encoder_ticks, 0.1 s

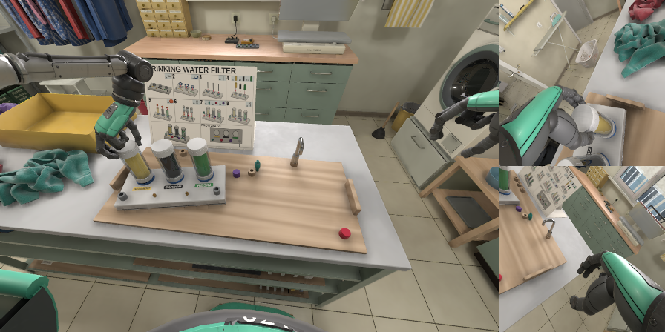R joints 84 89 -71 107 102 -63 -14, 458 -376 1131, 2 1 -100, 86 50 2, 44, tips 15 17 124, 24 76 125, 7 76 126, -10 40 66, -21 39 60. L joints 111 49 -125 77 97 -109 164, 459 411 1033, 0 1 -100, 79 -61 0, 50, tips 15 -14 124, 24 -79 125, 6 -80 125, -9 -40 59, -21 -39 53. Torso joints 338. Base. Head 7 45. Camera 99 10 1394, 67 9 -73, 12 -99 -1
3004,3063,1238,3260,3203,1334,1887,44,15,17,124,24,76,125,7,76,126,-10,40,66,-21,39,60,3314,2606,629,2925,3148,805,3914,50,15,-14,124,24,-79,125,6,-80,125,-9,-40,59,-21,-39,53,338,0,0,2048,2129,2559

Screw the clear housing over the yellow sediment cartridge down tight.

3004,3063,1239,3261,3203,1333,1888,45,15,16,124,24,76,125,6,76,126,-10,40,66,-22,39,60,3361,2639,595,3036,3054,853,3784,35,16,-36,121,23,-67,124,6,-67,122,-10,-41,57,-21,-40,51,337,0,0,2048,2130,2559
